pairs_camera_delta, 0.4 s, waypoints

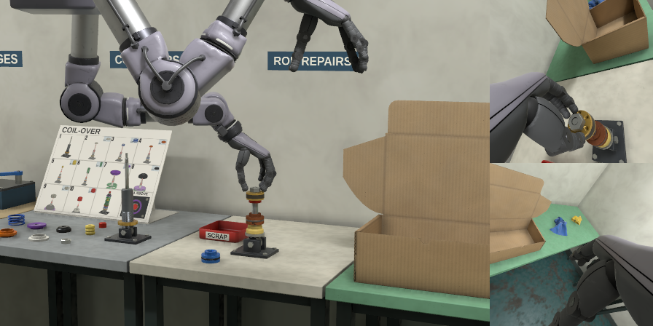R 146 -175 1415, 0 99 14, 99 -1 11, 96, tips 15 -12 123, 26 105 124, 5 106 125, -16 106 122, -40 102 103. L 24 58 1978, -1 99 14, -99 1 -16, 31, tips 15 -24 124, 23 -70 126, 5 -70 125, -13 -70 122, -33 -70 110. Base. Camera 1286, 0 -99 -14

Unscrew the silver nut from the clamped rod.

R: position x=+0 y=+0 z=+0 rotation rx=+0.0 ry=+0.0 rz=+0.0 | L: position x=+1 y=-1 z=+0 rotation rx=-0.7 ry=+49.7 rz=+6.9 thumb thumb_x=+0 thumb_y=+1 thumb_z=+0 index index_x=+0 index_y=+0 index_z=+0 ring ring_x=+0 ring_y=+0 ring_z=+0 little little_x=+0 little_y=+0 little_z=+0 | base forward=+0 left=+0 turn_left=+0.0
